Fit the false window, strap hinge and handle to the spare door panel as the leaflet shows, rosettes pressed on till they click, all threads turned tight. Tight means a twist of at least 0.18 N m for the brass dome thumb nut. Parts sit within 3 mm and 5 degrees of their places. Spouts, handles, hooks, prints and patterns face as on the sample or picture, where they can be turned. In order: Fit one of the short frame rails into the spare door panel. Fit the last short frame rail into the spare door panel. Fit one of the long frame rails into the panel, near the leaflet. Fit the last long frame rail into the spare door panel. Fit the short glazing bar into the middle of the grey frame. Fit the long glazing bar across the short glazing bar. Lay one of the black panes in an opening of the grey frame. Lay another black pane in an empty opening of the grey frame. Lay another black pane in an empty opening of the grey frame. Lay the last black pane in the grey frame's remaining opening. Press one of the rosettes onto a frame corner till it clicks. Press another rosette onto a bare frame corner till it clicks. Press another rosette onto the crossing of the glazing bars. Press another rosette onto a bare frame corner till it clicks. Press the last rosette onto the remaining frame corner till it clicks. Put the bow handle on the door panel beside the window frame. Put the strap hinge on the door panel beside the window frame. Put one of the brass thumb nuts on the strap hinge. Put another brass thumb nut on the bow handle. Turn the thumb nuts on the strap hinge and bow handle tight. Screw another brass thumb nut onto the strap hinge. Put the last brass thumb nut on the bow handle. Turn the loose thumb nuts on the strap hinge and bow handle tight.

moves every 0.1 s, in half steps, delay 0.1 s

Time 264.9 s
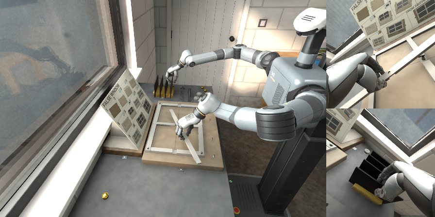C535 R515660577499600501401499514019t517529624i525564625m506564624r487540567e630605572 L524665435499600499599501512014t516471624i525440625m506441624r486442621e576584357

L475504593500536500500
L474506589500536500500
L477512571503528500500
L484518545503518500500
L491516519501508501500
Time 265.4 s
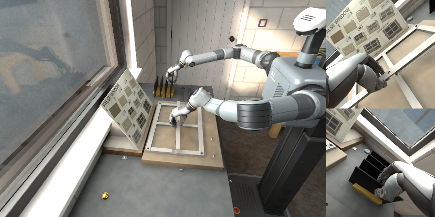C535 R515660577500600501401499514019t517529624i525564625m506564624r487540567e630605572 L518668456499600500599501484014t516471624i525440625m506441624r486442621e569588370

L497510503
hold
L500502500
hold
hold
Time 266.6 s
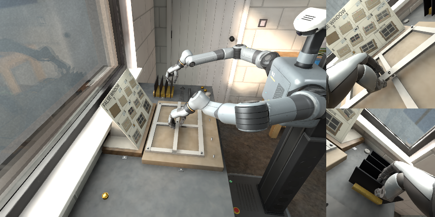C535 R515660577499600501401499514019t517529624i525564625m506564624r487540567e630605572 L518671456497600502598503481014t516471624i525440625m506441624r486442621e569590369

L500510500497504500500
L499510501494506500500
L499506501
L501502501
L503502500500498500500
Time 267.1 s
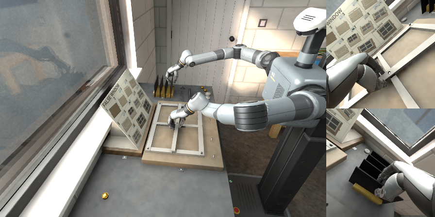C535 R515660577500600501401499514019t517529624i525564625m506564624r487540567e630605572 L517673457497600500598503478014t516471624i525440625m506441624r486442621e568591370

L503500500500496500500
L501500499499496501500
hold
L501500499500496500500
hold
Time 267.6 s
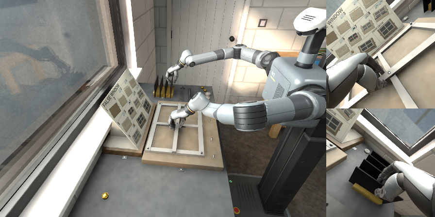C535 R516660577500600501401499514019t517529624i525564625m506564624r487540567e630605572 L518673456497600499598503482014t516471624i525440625m506441624r486442621e568591371

L501502499
L501504499503502500500
L503504500
L501502501
L500502503501502499500
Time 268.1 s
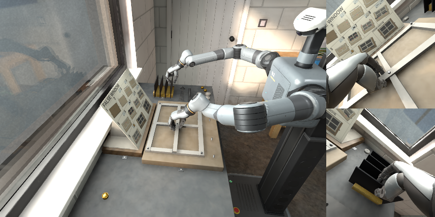C535 R516660577500600501401499514019t517529624i525564625m506564624r487540567e630605572 L518674456497600501598503481014t516471624i525440625m506441624r486442621e568592370

L497504503
L499504499
L498500496501500501500
L497498497503502500500
L497498500503504500500
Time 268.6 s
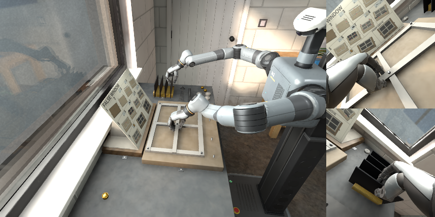C535 R515660577500600501401499514019t517529624i525564625m506564624r487540567e630605572 L517675456498600502598503480014t516471624i525440625m506441624r486442621e569592370

L497500500501504501500
L496500502500504500500
L494500500500504500500
L496502502
L500504500500496500500
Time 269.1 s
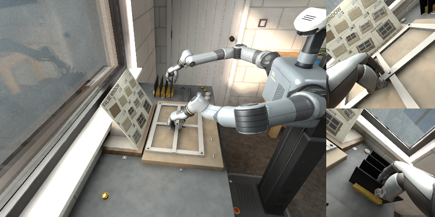C535 R516660577499600501401499514019t517529624i525564625m506564624r487540567e630605572 L517675456497600503597503477014t517471624i525440625m506441624r486443620e569592369

L503506500500492500500
hold
hold
hold
L501500499i498520491
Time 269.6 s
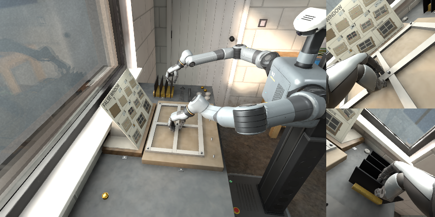C535 R516660577499600501401499514019t517529624i525564625m506564624r487540567e630605572 L518675456497600502598503481014t516471624i525440625m506441624r486442621e568593370

Rt500505500i500497500m500498500 Lt503475492i499515494m500506497r500502500
Rt500507500i499494500m500496500 Lt501491498i500505498m500502499r500501500
Rm500496500 Lt500501500i500499500m500499500r500499500
Rt500506500i499494500m500495501 Lt500501500i500499500m500499500
Rt500506500i499494500m500495501 Lt500502500i500499500m500498500r500498500
Rt500505500i499494500m500495500 Lt500502500i500498500m500498500r500497500
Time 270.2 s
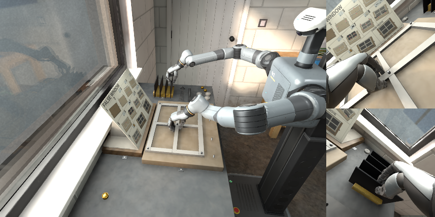C535 R516660577499600501401499514005t517537624i524558625m506559625r487540567e630605572 L518675456497600502598503481018t517473624i525438625m506439625r486441621e569593370

Rm500494499 Lt500505500i501494500m500494500r499493500
Rt501506498i500496498m500497498 Lt500507500i501491500m500492500r499491500
Rt502514495i499493497m500495497r500500498 Li501493500
Rt503521492i499491496m500493496r500500497 Li500497500
Rt503521491i499489495m500491495 Lt500502500
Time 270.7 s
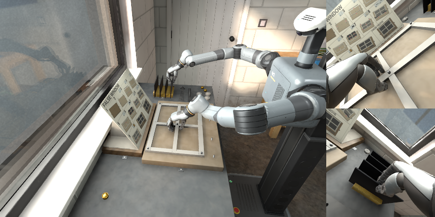C535 R516660577500600501401499514000t516539624i524555625m506555625r487540566e630605572 L518675456497600502598503481032t517479624i526430625m506431625r485431621e569593370

Rr500500497
Rm500491496r500500497 Lt501501500
Ri499488496r500500497
hold
Rt503520492r500500497 Lt500500499
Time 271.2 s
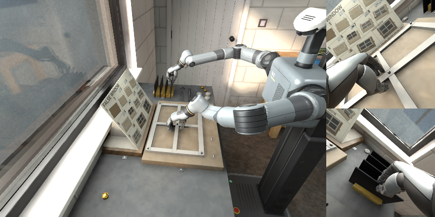C535 R515660577499600501401499514000t516540623i524555625m506555625r487540561e630605572 L518675456497600502598503481033t517479624i526430625m506430625r485430621e569593370

hold
Lt500499500
Rr500501498 Lt500498501
Lt500497501
L501500501
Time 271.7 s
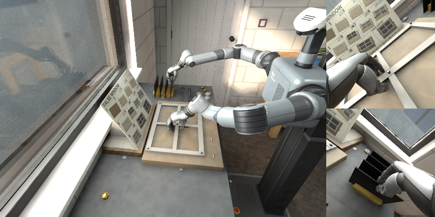C535 R515660577499600501401499514000t516540624i524555625m506555625r487541558e630605572 L518675456497600502598503480032t517479624i526430625m506430625r485430621e569593370

Rr500501499 Lt500497500
R500498500
hold
hold
R501474499 L500476500
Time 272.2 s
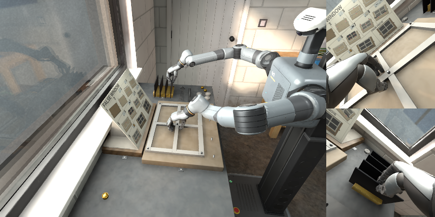C535 R516660577499600501401499514000t516540624i524555625m506555625r487542557e630605572 L518675457498600502598503480030t517476624i526430625m506430625r485430621e569593370

R501450499 L497454495e505470491
R503440500 L488456471500496500500e512468478
R504444496500500497500 L477472442500494500500t500501500e518478465
R510454468 L467484422500494500500e526482450
R519468439500500497500 L460490410500492500500e527486452
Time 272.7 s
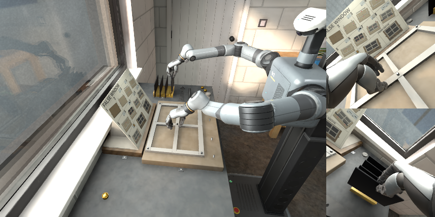C535 R516648576500600500401500514000t516540623i524555625m506555625r487542557e631599573 L514667448497600502599503483029t517476624i526430625m506430625r485430621e573586362

R530480419500500494500 L459494404500492500500e529490453
R534484405 L461496406499492499500
R537490399498500496500 L459498404499490499500
R537494399498500496500 L459500404500490500500
R534494402500500494500 L459502404499492501500e525492472
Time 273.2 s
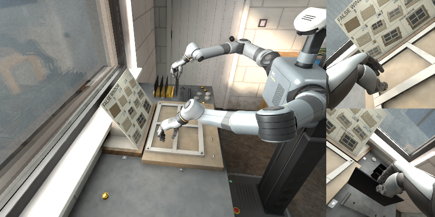C535 R525643551503600500401503514000t516540623i524555625m506555625r487542557e634596574 L503666422498600502600502492030t517476624i526430625m506430625r485430621e581585350

R534496402498500493500e487500496 L461502406499492501500
R536498400e484502497 L460500407500492500500
R536498400498498496500e478506494 L460504407499492499500e516502482
R536502400500498494500 L461506406499490499500e513512485
R534502399500500494500 L460506407500490500500e509508490
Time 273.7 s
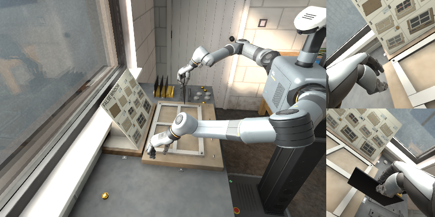C535 R535643524508600500401507514000t516540623i524555625m506555625r487542557e629598573 L492667396498600501600502499030t517476624i526430625m506430625r485430621e585584345

R534502399498500493500 L458504406499492501500e504500496
R536504400 L459508404497492500500
R536508403498500496500 L460508407500492500500
R535510407498500496500 L461510409500492500500
R526514429498498496500 L461512409499492501500
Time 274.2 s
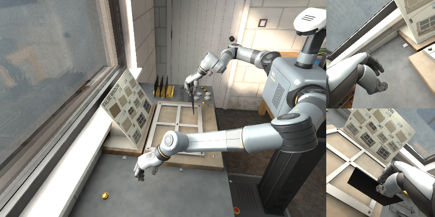C535 R544644496512599499402512514000t516540623i524555625m506555625r487542557e615605566 L481669369498600501600501507030t517476624i526430625m506430625r485430621e585586345

R516518452 L461514414499492501500
R507518477500500497500 L471518434499492499500
R501514496 L481516459
L492510479499498501500
R501502501
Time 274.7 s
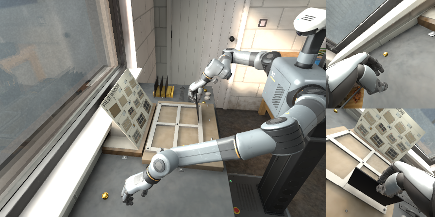C535 R547649487514599499402514514000t516540623i524555625m506555625r487542557e611608563 L473673351499600500599501513030t517476624i526430625m506430625r485430621e581591348

hold
hold
R500498500
L500500500t500504501i500495501m500498501
Lt500515502i501484502m500489502r501512493
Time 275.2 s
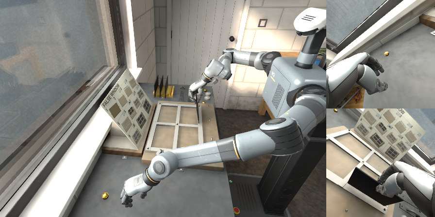C535 R547649487514599498402514514000t516540623i524555625m506555625r487542557e611609563 L473673351498600500599502513030t517477624i526430625m506430625r485430621e581591348

Lt500527500i503472500m500476501r502526477
Lt500529498i503472498m500469500r502529456
Lt500523496m500474498r501517458
Li501490497r500505473
Ri499487494m500492496r500501500 Lr500499488
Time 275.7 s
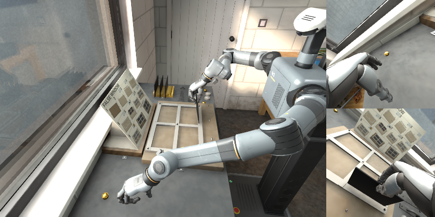C535 R548649487514599498402514514000t516540623i524555625m506555625r487542557e611608563 L473673351498600500599502513096t517509623i529397624m506396626r487461575e581591348

Lr500499494
hold
hold
R501502501500500508500 Lt500491502i499507502m500502500
R504506501499502516500 Lt500486502i499513502m500507500
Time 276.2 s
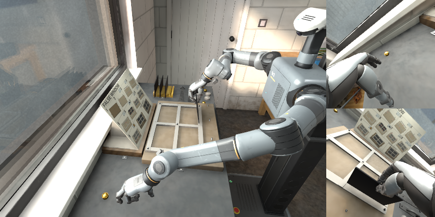C535 R547649487513599498402513514000t516540623i524554625m506555625r486543557e612609564 L473673351498600500599502513096t517513622i529394623m506393625r487460567e581591348

R504508501 Lt500483501i498516501m500512500
R503510500500500503500 Lt500487500i499512500m500512500
R499512499 Lt500489500i499510500m500512500
R499514499 Lt500488500i499511500m500512500
R500512500 Lt500489500i499511500m500512500
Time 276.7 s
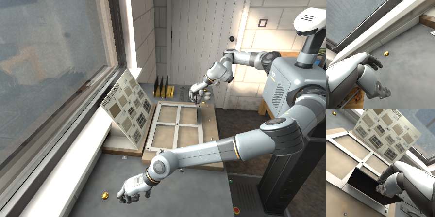C535 R548652487507600498401507514000t516540623i524554625m506555625r486543557e614611564 L473673351498600500599502513063t517492624i527414625m506410625r487460567e581591348

R501512501 Lt500493500i499511500m500512500
R493510502500500497500 Li500505500m500512500
R487512502500500492500 Lt500498500i499506500m500505500
R482512502501500490500 Lt500498500m500505500
R483512504501500490500 Lt500497500m500503500
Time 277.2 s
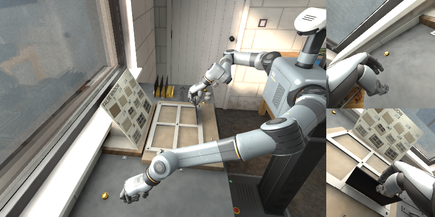C535 R545653487509600498401509514000t516540623i524554625m506555625r486543557e612611563 L473673351498600500599502513040t517482624i526427625m506425625r487460567e581591348

R490510502 Lt500496500
Re499494501 Lt500496499i500502499m500502499
R504508501 L500498500t500499500i500499500m500501500e496494504
Lt500499500i500499500
hold
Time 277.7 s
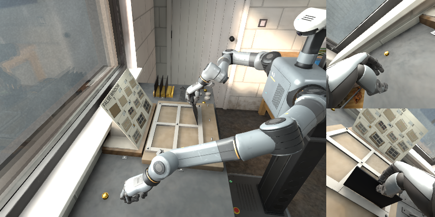C535 R544653488512599498402512514000t516540623i524554625m506556625r486543557e611610562 L473673351498600500599502513033t517478623i526429625m506429624r487460567e581591348

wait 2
Rt502510497i499494498m500496498
Rt501500500i500499500m500499500
R501510501501500499500t500499500i500501500m500501500
Rt500498500i500501500m500501500
Rt500498500i500502500m500502500
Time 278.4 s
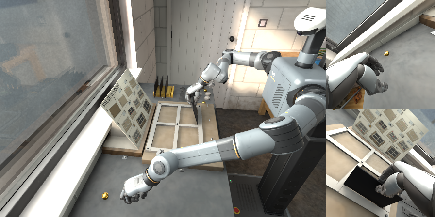C535 R544654488513599499402513514002t516538624i524556625m506557625r486543557e611610562 L473673351498600500599502513033t517478623i526428625m506429625r487460567e581591348

R503502500t500498500i500503500m500503500
Rt500491499i501508499m500508499r500499504
Rt500487500i501512500m500512500r500499505
Rt501483500i502516500m500516500r500499505
Rt501483500i502516500m500516500r500499505
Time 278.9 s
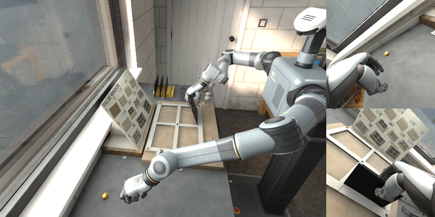C535 R544655488513599499402513514028t516526624i526569625m506570625r487542561e611610562 L473673351498600500599502513033t517478623i526428625m506429625r487460567e581591348

Rr500499505
Rt500493500r500499504
hold
hold
hold
hold
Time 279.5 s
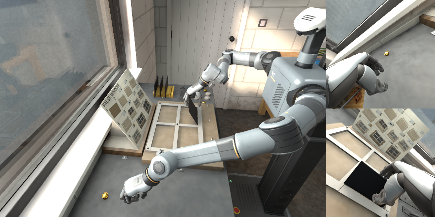C535 R544655488513599499402513514051t517513624i527580625m506581625r487540566e611610562 L473673351498600500599502513033t517478623i526428625m506429625r487460567e581591348

R497500500
R494504500
R490508502
R487510502
R486512504
R486516504m500499500
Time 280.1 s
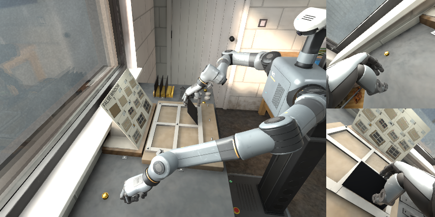C535 R541656488513599499402513514051t517513624i527580625m506581625r487540566e610611561 L473673351498600500599502513033t517478623i526428625m506429625r487460567e581591348

R485518502
R485518502
R486520501
R486524501
R487524502
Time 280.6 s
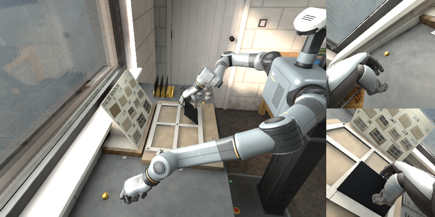C535 R537662489513599499402513514050t517513624i527580625m506580625r487540566e609614560 L473673351498600500599502513033t517478623i526428625m506429625r487460567e581591348

R487522502
R490522502
R490520502
R492518500
R494514500
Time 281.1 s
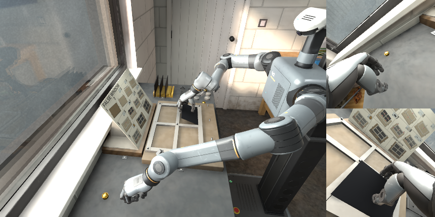C535 R534668489513599499402513514050t517513624i527580625m506580625r487540566e608617558 L473673351498600500599502513033t517478623i526428625m506429625r487460567e581591348

R497510500
hold
R499500501i500499500
R496498502
R493498502
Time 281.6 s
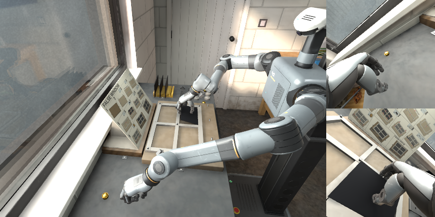C535 R533670489513599499402513514050t517513624i527580625m506580625r487540566e608618558 L473673351498600500599502513033t517478623i526428625m506429625r487460567e581591348

R490498502
R489498501
R489500501
R489500501
R487500502
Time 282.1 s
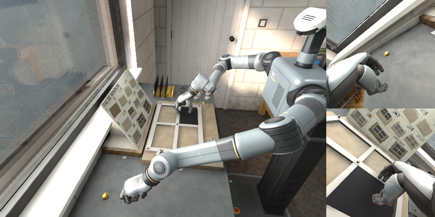C535 R530670490513599499402513514050t517513624i527580625m506580625r487540566e607618557 L473673351498600500599502513033t517478623i526428625m506429625r487460567e581591348

R490500502
hold
hold
hold
R501484501t500505500i500495500m500495500
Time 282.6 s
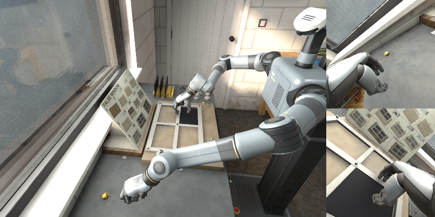C535 R528670490513599499402513514050t517513624i527580625m506580625r487540566e606618557 L473673351498600500599502513033t517478623i526428625m506429625r487460567e581591348

R501472496
R504470474500500503500t500505500i500495500m500495500
R511478448502500507500t500504500i500495500m500495500
R517486427502500510500t500504500i500495500m500495500e470506470
R521492414501500511500t500504500i500495500m500495500e464510459
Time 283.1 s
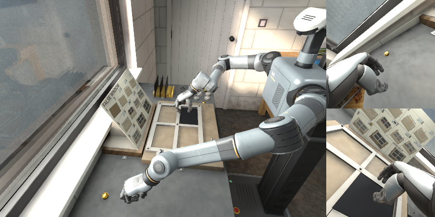C535 R530664480508600499401508514036t517520624i526572625m506572625r487540566e602617553 L473673351498600500599502513033t517478623i526428625m506429625r487460567e581591348

R519496413501500511500t500504500i500495500m500495500e463518451
R518502417502500510500t500504500i500495500m500495500e466518451
R514508437502498507500t500504500i500495500m500495500
R510510458500498506500t500504500i500495500m500495500
R506508481t500505500i500495500m500495500
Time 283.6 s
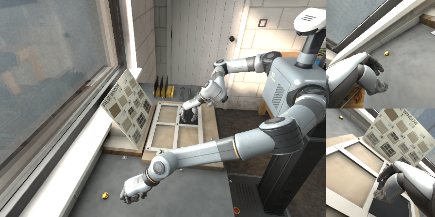C535 R534664460500600501401500514023t517525624i525564625m506565625r487540566e594621541 L473673351498600500599502513033t517478623i526428625m506429625r487460567e581591348

Rt500505500i500495500m500494500
Rt500505500i499495500m500494500
Rt500505500i499495500m500494500
Rt500505500i499494500m500494500
Rt500505500i499494500m500494500
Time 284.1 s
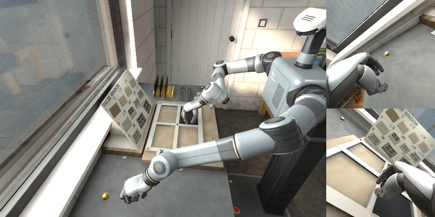C535 R534665460500600501401499514007t517533624i524557625m506556625r487540566e594622541 L473673351498600500599502513033t517478623i526428625m506429625r487460567e581591348

Rt500505500i499494500m500495500
Rt500505500
Rt500505500
Rt500505500
Rt500505498i500497498m500498498
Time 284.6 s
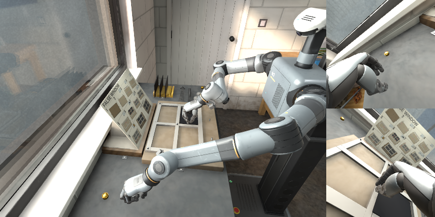C535 R534665460500600501401499514000t517539624i524552625m506551625r487540566e594622541 L473673351498600500599502513033t517478623i526428625m506429625r487460567e581591348

Rt501509497i500495498m500496498r500500498
Rm500496498r500500497
Rt501503499i500498499m500499500
Rr500500497
Rr500500497
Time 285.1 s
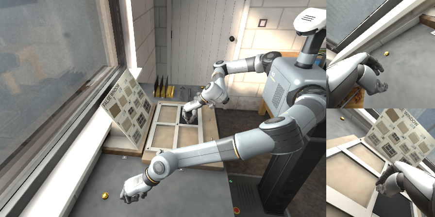C535 R534665460500600501401499514000t517540623i524552625m506550624r487540563e594622541 L473673351498600500599502513033t517478623i526428625m506429625r487460567e581591348

Rt500503499
Rr500501499
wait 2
R499510499
R500522497
R500526497
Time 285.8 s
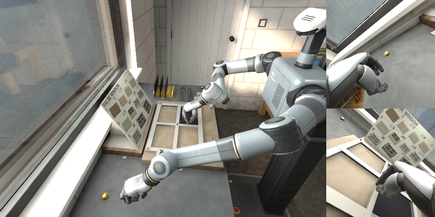C535 R534667460500600501401499514000t517540623i524552625m506550624r487541561e594623540 L473673351498600500599502513033t517478623i526428625m506429625r487460567e581591348

R500522497
R500516500
R502510504
R502506507
R500502508
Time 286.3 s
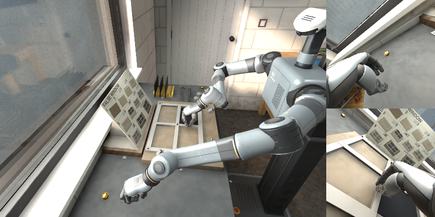C535 R534671460500600501401499514000t517540623i524552625m506550624r487541561e595625541 L473673351498600500599502513033t517478623i526428625m506429625r487460567e581591348

R500500508
R502498507
R502498507
R502500507
hold
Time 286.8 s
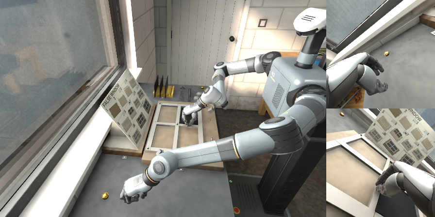C535 R534671462500600501401499514000t517540623i524552625m506550624r487541561e596625542 L473673351498600500599502513033t517478623i526428625m506429625r487460567e581591348

hold
hold
R500480500t501502499i500499499m500501499r500500501
R499460504t500497500i500504500m500506500r500499503e495480506
R493456529t500491500i501511501m500512500r500499505e504472522
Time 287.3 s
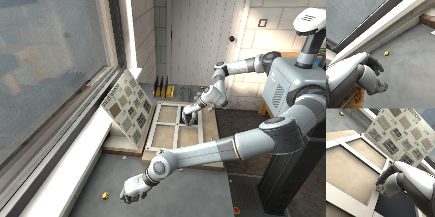C535 R534668462499600500401499514000t517540623i524552624m506550624r487541562e596623543 L473673351498600500599502513033t517478623i526428625m506429625r487460567e581591348

R486462557t500489501i501509500m500513501r500499505e521472540
R480470582i501508500e534474552
R477476598t500496500r500500501e543472557
R474480603e548470557
R474482603i500501500e551466554
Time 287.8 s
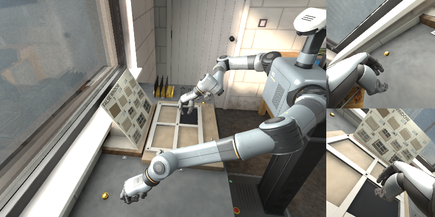C535 R530660482500600501401499514018t517530624i525563625m506564625r487540567e605615557 L473673351498600500599502513033t517478623i526428625m506429625r487460567e581591348

R474484603
R476484602
R474484603
R474486603
R474486603e538470523
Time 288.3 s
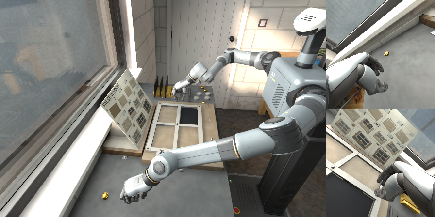C535 R523655511500600501401500513018t517530623i525564625m506564625r487540567e618607567 L473673351498600500599502513033t517478623i526428625m506429625r487460567e581591348

R474488603e532472518
R474486603e523476513
R474488603e520480510
R474490603e517484508
R473490605
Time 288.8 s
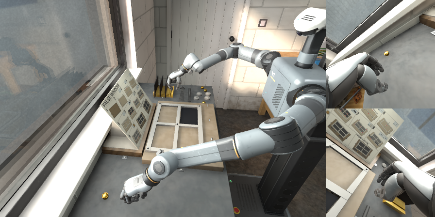C535 R516652540500600500401500513018t517530623i525564625m506564625r487540567e625600571 L473673351498600500599502513033t517478623i526428625m506429625r487460567e581591348

R474492603
R474492603501502501500
R474496603
R476498599
R480506576
